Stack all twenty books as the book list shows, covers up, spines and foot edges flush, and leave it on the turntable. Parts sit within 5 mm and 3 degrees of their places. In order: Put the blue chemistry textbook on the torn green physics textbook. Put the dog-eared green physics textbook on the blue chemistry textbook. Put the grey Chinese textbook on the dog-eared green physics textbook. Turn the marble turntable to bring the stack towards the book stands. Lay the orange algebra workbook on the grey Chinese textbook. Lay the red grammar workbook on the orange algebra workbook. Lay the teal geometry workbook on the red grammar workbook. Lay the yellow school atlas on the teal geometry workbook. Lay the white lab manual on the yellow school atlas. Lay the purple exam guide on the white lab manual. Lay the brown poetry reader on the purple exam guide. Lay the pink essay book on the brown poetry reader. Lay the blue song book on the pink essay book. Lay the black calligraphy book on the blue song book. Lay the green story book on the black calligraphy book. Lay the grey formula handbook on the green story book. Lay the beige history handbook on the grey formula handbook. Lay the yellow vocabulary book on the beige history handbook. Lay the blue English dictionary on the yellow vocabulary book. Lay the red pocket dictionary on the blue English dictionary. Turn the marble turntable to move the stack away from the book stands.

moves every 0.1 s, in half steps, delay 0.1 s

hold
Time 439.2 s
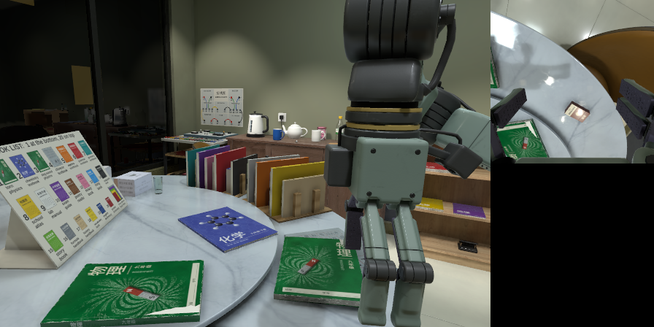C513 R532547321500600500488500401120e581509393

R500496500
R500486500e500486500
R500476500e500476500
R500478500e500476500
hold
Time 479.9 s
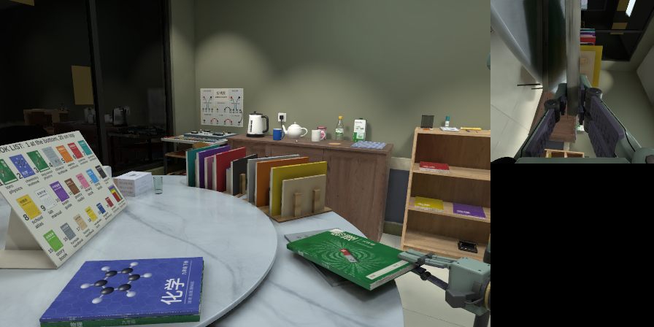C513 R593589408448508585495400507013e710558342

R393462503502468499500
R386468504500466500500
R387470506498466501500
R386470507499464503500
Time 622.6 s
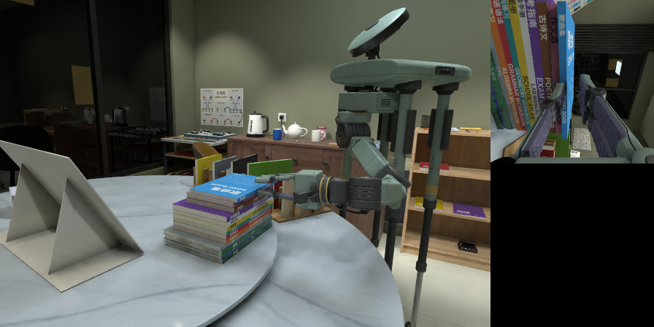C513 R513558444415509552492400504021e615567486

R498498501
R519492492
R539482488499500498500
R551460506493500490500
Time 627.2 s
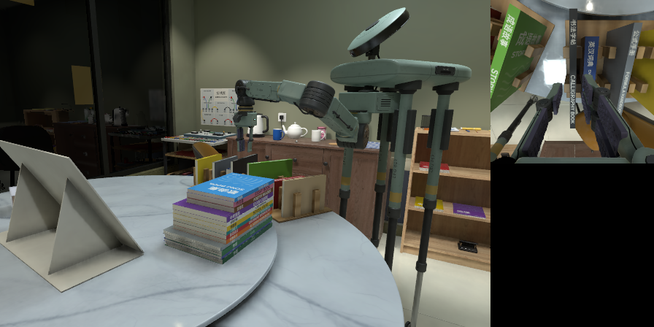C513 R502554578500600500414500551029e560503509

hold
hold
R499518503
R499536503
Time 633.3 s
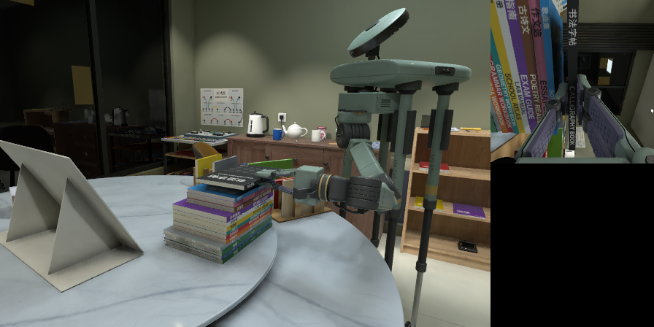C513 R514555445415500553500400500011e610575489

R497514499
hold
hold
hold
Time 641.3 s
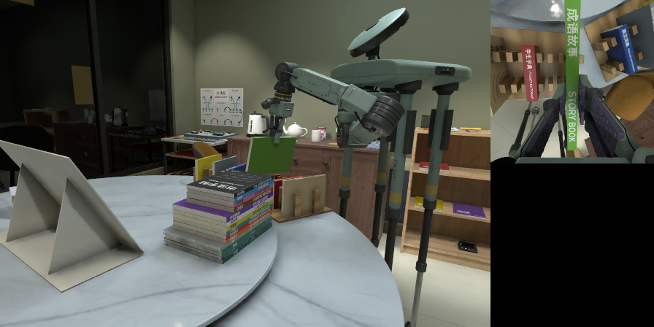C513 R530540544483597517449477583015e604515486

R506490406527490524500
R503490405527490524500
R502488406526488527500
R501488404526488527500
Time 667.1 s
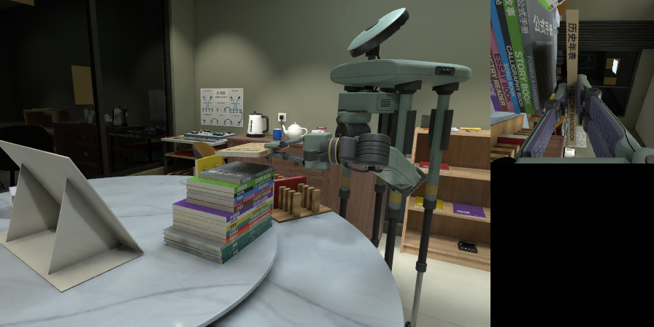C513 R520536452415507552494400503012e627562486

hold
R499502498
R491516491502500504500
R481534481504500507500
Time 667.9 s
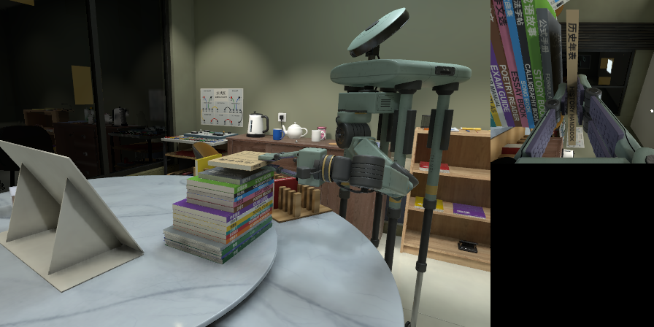C513 R515544448415501553499400500012e620566486

R496518497
R500506500
hold
hold
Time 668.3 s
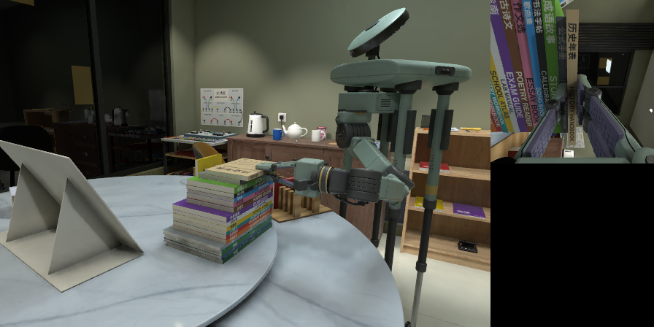C513 R514549447415500553500400500012e618568486

hold
hold
hold
R503502496
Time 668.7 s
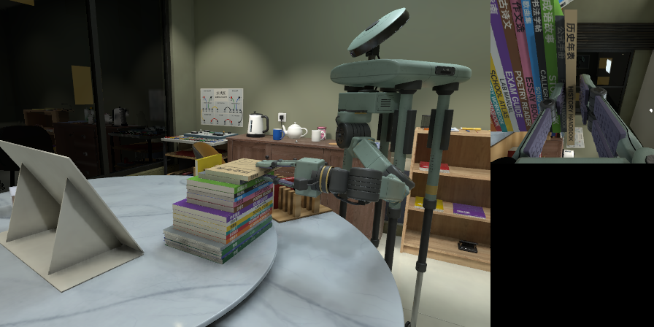C513 R515549447415500553500400500023e618568486

R527500483
R547498470
R540486476494500494500
R512474496491500487500
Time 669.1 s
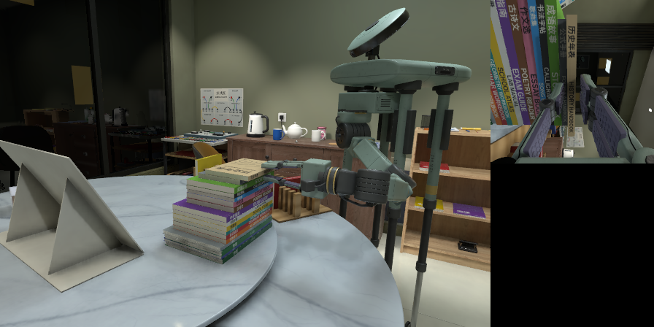C513 R520549444415500552500400500023e620567486

R490478510493500488500
R478490514
R472502515
R473500517
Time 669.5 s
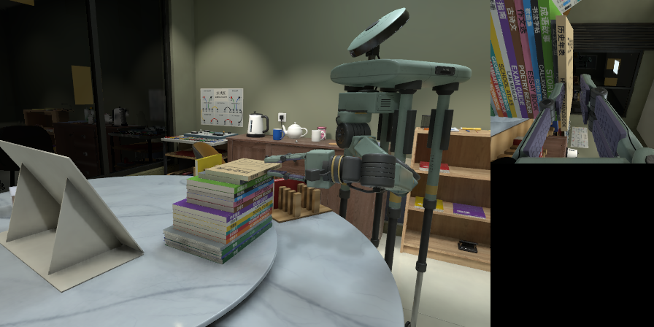C513 R519545444415508552493400504023e621562485

R476500515
R482500512
R488500507
R496498502
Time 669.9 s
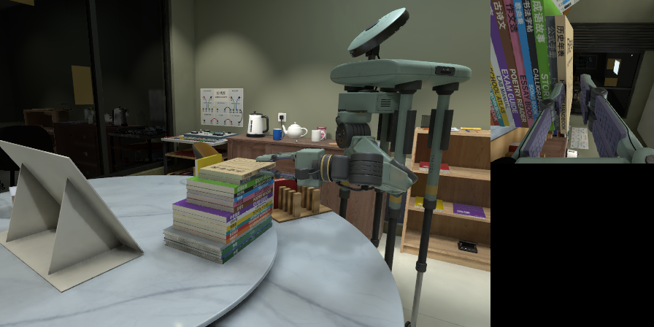C513 R515545447415508552493400504023e619563485

R516494491
R537484485499500498500
R547462499493500490500
R548442522488500482500
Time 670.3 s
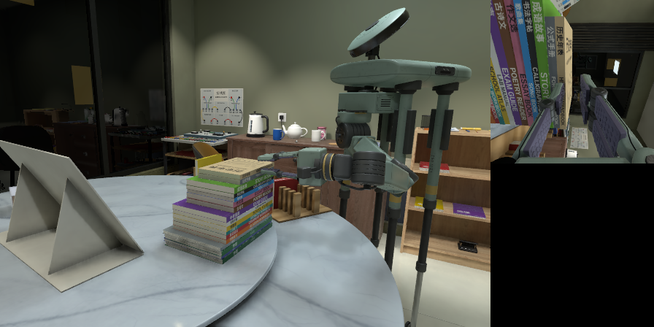C513 R519543446415509552492400504023e623560485

R544434535486500478500
R536442533487500480500
R520464521492502486500
R508486507497502495500
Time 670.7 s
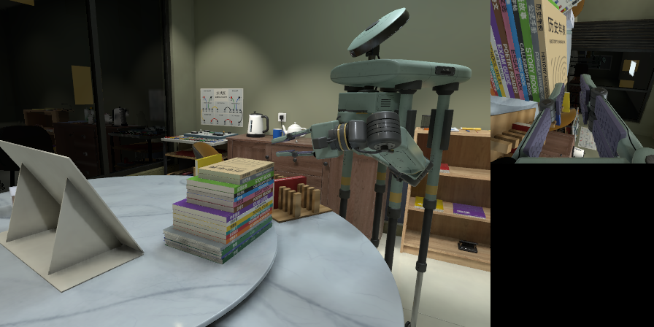C513 R526532451417524550480403513023e630552484

hold
hold
R484502538496500493509
R468506576490500485500
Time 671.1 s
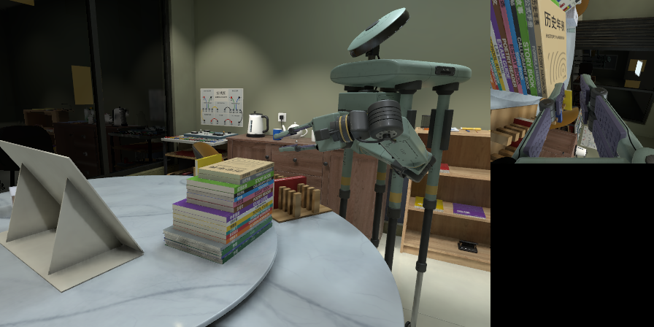C513 R527530452418527551477404514023e631550484

R460512599487500480500
R461516601486500478500
R458520602488500477500
R458518602486500478500
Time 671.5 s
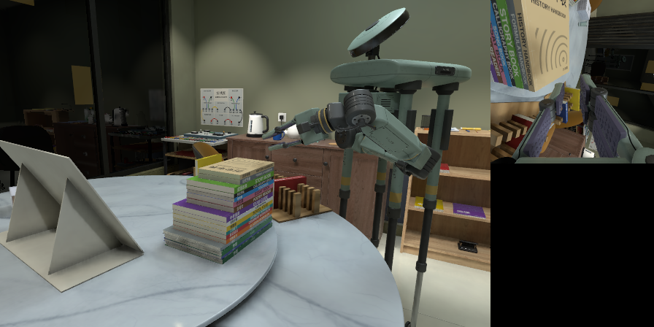C513 R519533473423543547463410523026e635546485

R457520605486500478500
R458520602486498478500
R457520601489498479500
R456520603488500477500
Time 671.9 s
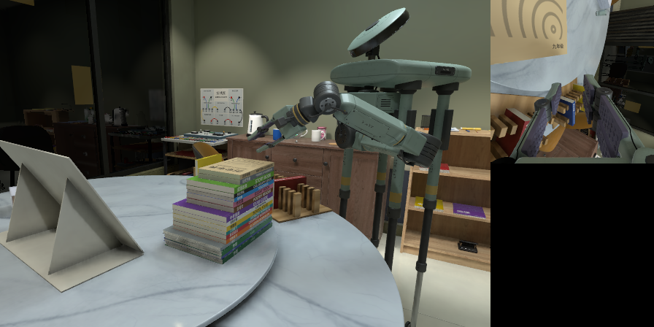C513 R511536491430557543451418530032e634538484

R456520603488500477500
R456520603486500478500
R457520601487500480500
R457518601487500480500
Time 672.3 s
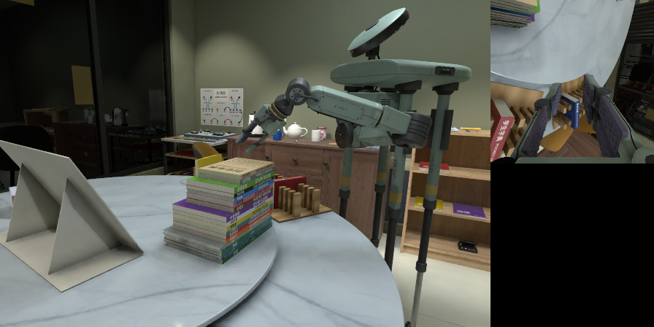C513 R501541512440571536439430537032e624523484

R455518602487500480500
R456518603487500480500e401440524
R455518602487500480500e389462526
R456520599489500479500e377492525
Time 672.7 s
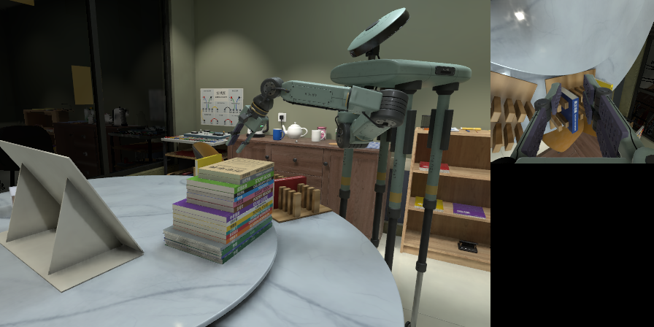C513 R492545533452583529429444543032e607508488

R455518602489500479500e367512531
R454518600487500480500e369506543
R455518602487500480500e370502559
R455518602487498480500e377496571
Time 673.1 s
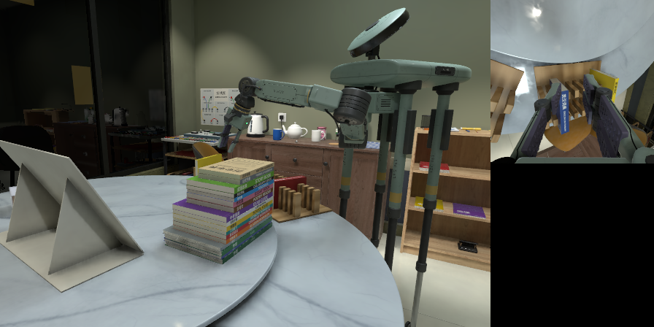C513 R483549554465591522422459547032e580508494

R455520602487500480500e378506582
R454518600487500480500e382510593
R456520599487500480500e394508603
R453518603487500480500e403500618
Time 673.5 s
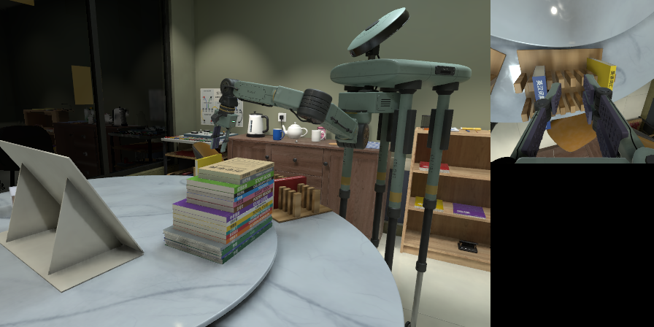C513 R473552574480597513417476550032e555509511

R456516599486500483500
R456516596488500482500
R464516581490500485500
R471516561492500489500
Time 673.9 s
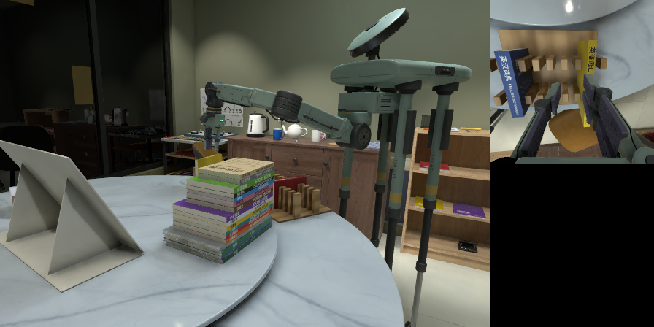C513 R464556595494600504414493551032e536509536

R485510531
R495502512
hold
hold
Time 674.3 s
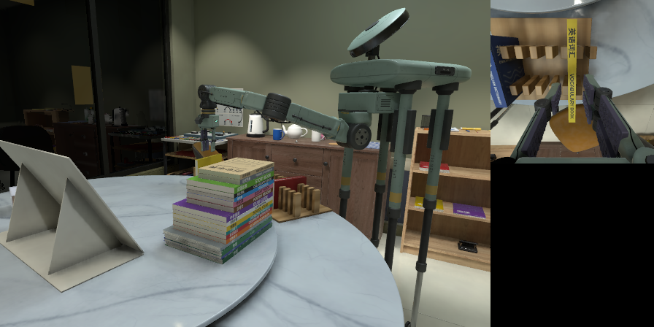C513 R460558603500600500414500551032e531511549

R499520498
R498540496500498500500
R498548496
R499542498
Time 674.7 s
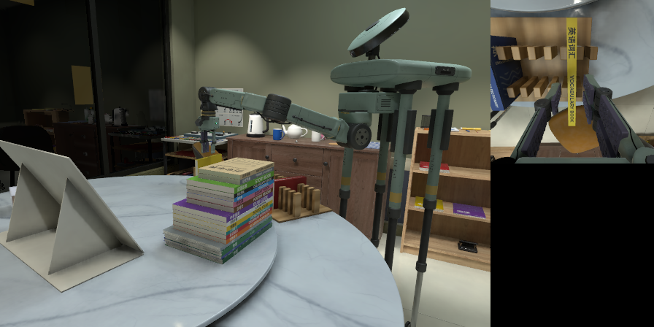C513 R460562603500600500414500551032e531513548

R499534498
R499528498
R500516500
R501506502
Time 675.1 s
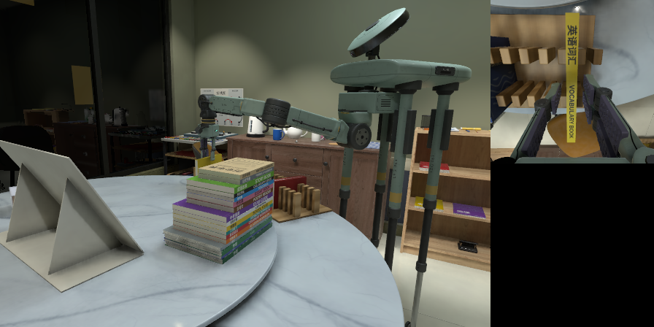C513 R460569603500600500414500551032e530516546

hold
R500500500500500500468
R500500500
hold
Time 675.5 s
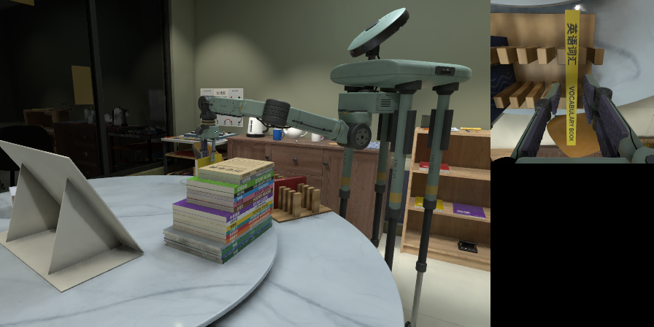C513 R460570603500600500414500551031e530516546

hold
hold
hold
hold
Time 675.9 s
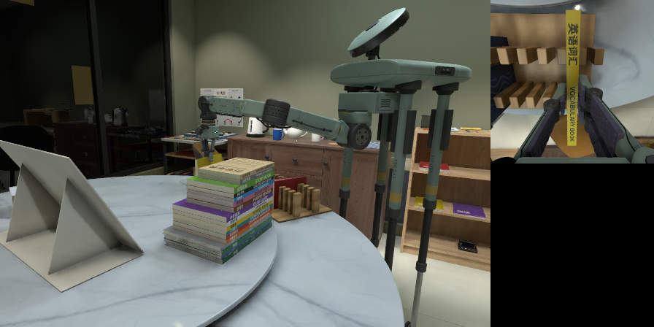C513 R460570603500600500414500551014e530516546

hold
R500494500
R500460500
R500422500
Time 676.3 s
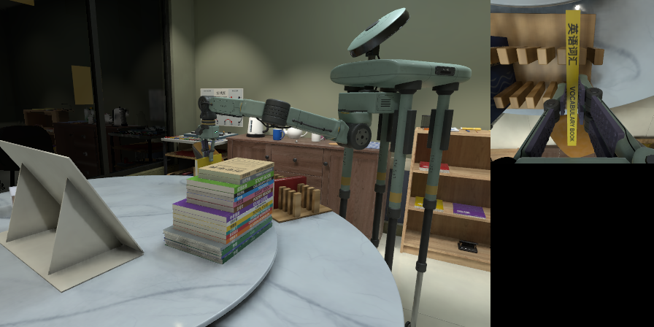C513 R460570603500600500414500551014e530516546

R500392500
R503390494501500502500
R517414464505500509500
R534448427509500518500
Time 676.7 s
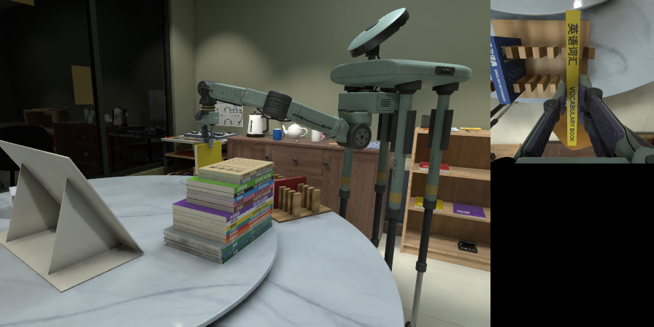C513 R460552603499600501414499551014e532508550

R545476398514500522500
R550488394516500521500e581508352
R551494393516500521500e582542358
R550492394516500521500e589554370
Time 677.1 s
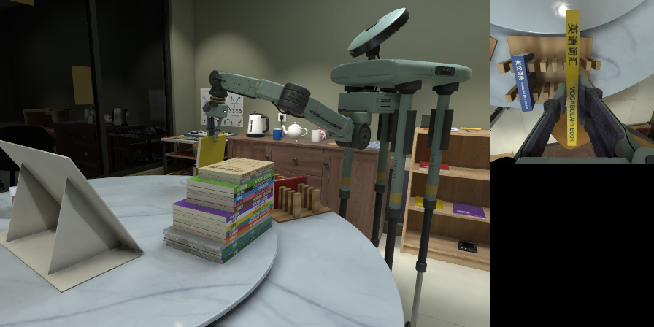C513 R468544585484598509415482550014e546504524

R549490389515500524500e602550381
R550490394515500524500
R549492392515500524500e622540409
R547492393515502524500e622546423
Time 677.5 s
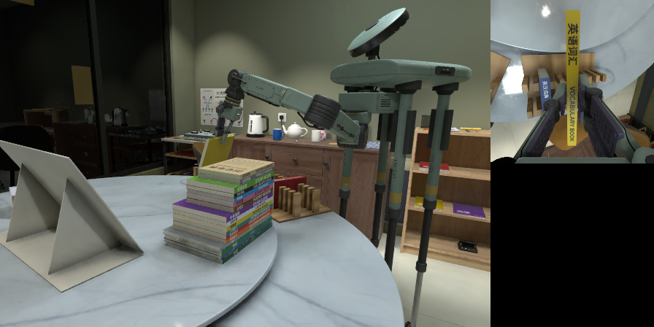C513 R478543563468593519420463547014e566514499

R547490393515502524500
R547490393516500525500
R548490390516500525500
R547490393516500525500
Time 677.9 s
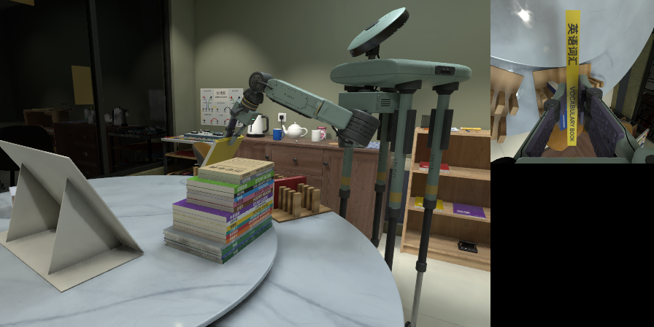C513 R488541541452583529429444542014e591526485

R545490394516500525500
R543490390516500525500
R543488390516500525500
R543490390517500527500
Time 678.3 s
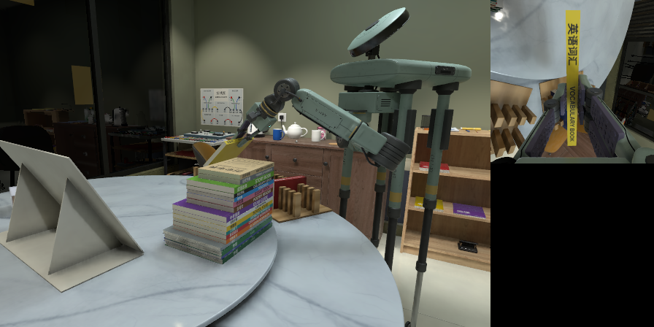C513 R498539519438569538441428535014e612543482

R541490391517500527500e549584515
R541488391517500527500
R540488392517500527500
R540488388517498527500
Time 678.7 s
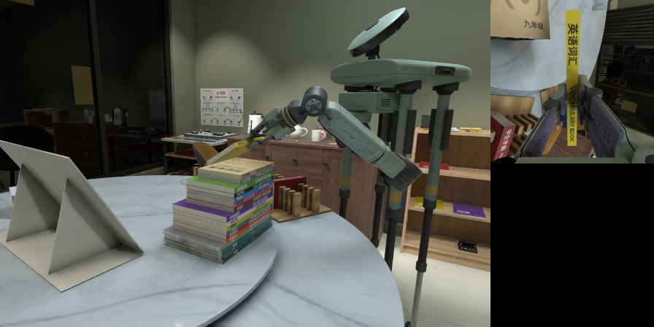C513 R506537497427551545456414526014e622560484

R536490390517500527500
R534488391516500530500
R532488392516500530500
R529488394518498529500
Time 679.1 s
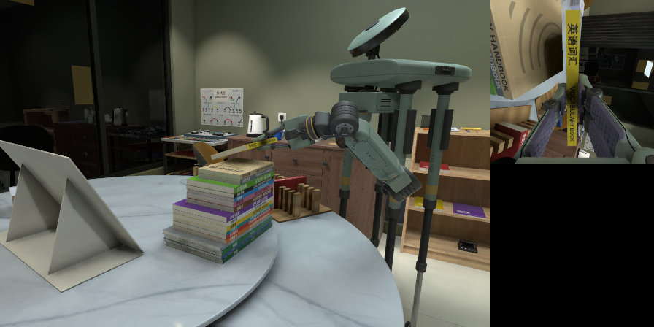C513 R515534473419529550475404515014e624568487

R525492407516498525500
R518496431513500520500
R509496461507500512500
hold
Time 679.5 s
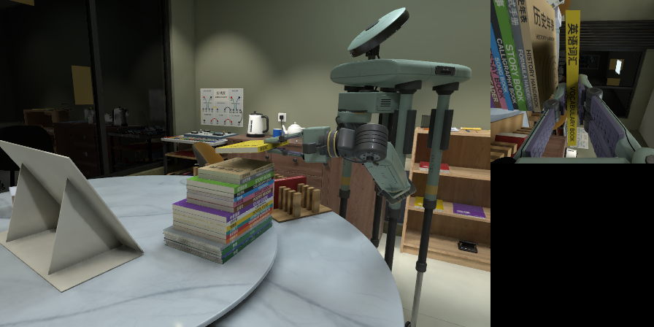C513 R521533454415509552493400504014e620570487

hold
hold
hold
hold
R487516489505500504500
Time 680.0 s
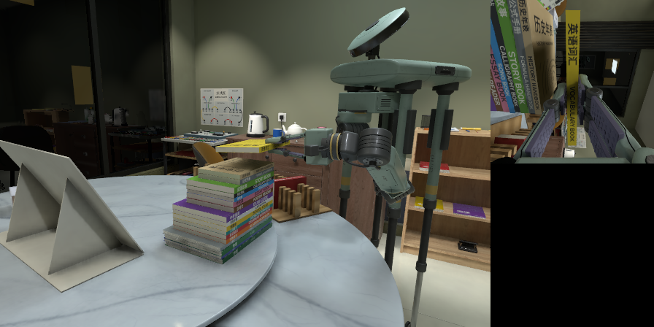C513 R521533452415507552494400504014e619569487

R477534478506500506500
R470548473507500508500
R473544476504498507500
R483538484503498505500
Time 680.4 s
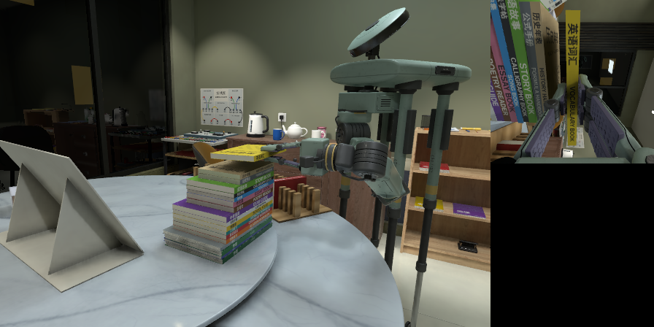C513 R517539449415503552497400501014e615571487

R491532491501500502511
R496520497
hold
hold
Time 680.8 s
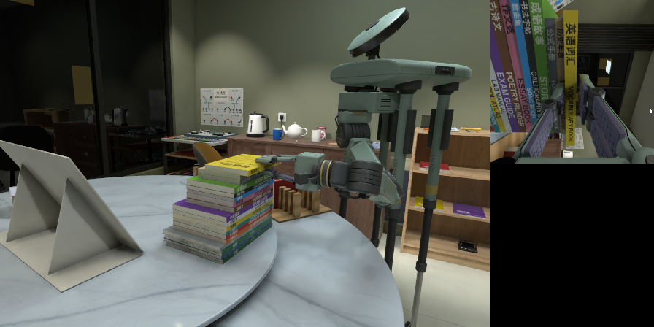C513 R514545447415500552499400500022e612572488

R505500497
R527500483
R548498472
R538484477496500493500
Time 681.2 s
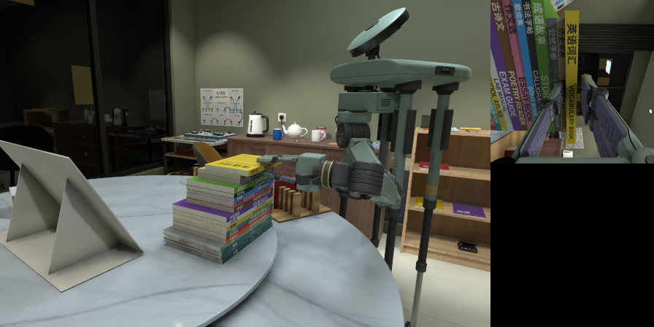C513 R516546445415501552499400500025e613572488

R513470495492500486500
R490474510493502488500
R478490514497500495500
R472502515
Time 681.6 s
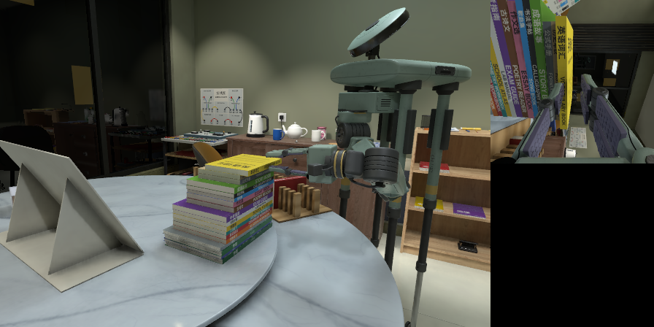C513 R520541444415508552493400504025e614566486

R473500517
R476500515
R482500512
R488500507
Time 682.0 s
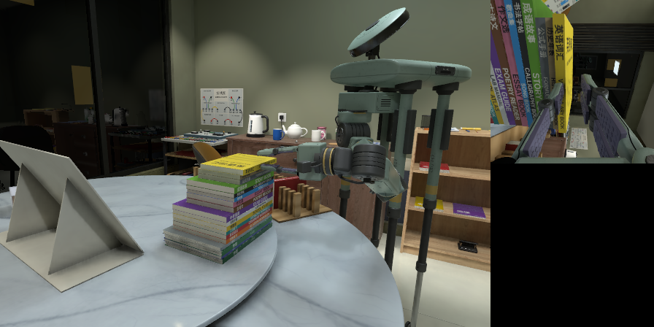C513 R515541447415508552493400504025e613567486

R496498502
R516492491
R535482485496500497500
R547462499493500490500
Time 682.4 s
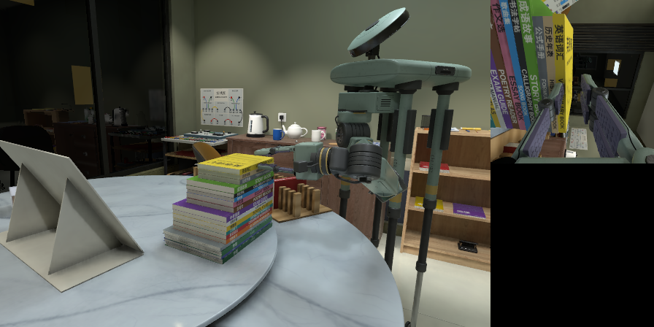C513 R515541447415508552493400504025e613567486

R548444522488500482500
R543434534488500477500
R536440533489500479500
R522466520493502488500
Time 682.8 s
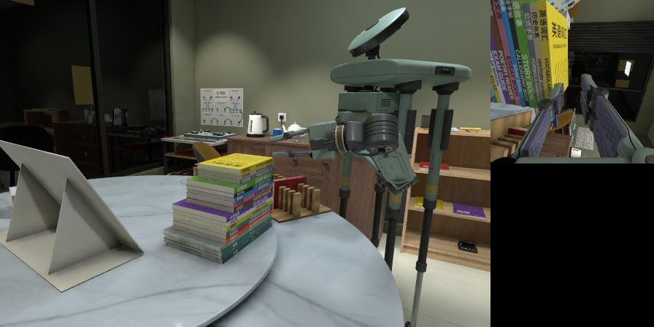C513 R524530450416521551482402511025e621560484

R509488509497502495500
R500500500
hold
hold
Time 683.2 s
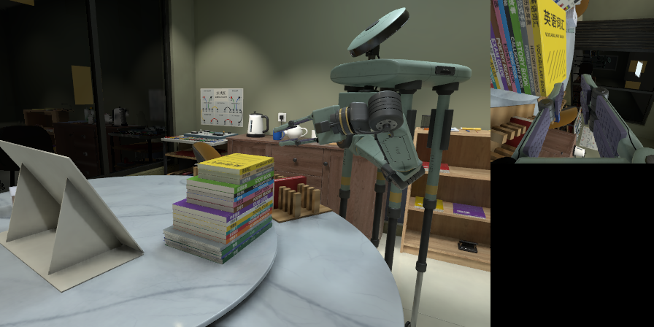C513 R527526452418528550476404514025e623556484

hold
R492504541493500490519
R483510582487500480500
R477514610483500473500e525504505
